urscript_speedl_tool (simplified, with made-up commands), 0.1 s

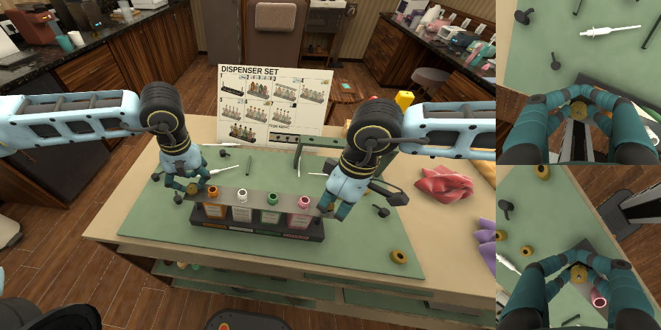R 204 395 219, 6 100 -6, -71 0 -71, 0, tips 19 -8 127, 19 4 125, -19 19 131, -19 -18 131. L -148 393 297, -3 100 9, 97 1 25, 0, tips 19 8 127, 19 -3 125, -19 -17 131, -19 19 131. Base. Camera 546, 0 75 67, 100 0 0

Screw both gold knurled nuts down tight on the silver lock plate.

right: speedl(in_tool([0.001, 0.009, 0.000, -0.01, 0.01, 0.26]), a=5)
right: rq_move(255)
right: set_thumb([0.000, 0.000, 0.000])
right: set_index([0.000, 0.000, 0.000])
right: set_middle([0.000, 0.000, 0.000])
right: set_ring([0.000, 0.000, 0.000])
left: speedl(in_tool([-0.008, 0.003, -0.001, -0.01, 0.00, 0.23]), a=5)
left: rq_move(255)
left: set_thumb([0.000, 0.000, 0.000])
left: set_index([0.000, 0.000, 0.000])
left: set_middle([0.000, 0.000, 0.000])
left: set_ring([0.000, 0.000, 0.000])
set_base([0.000, 0.000, 0.00])
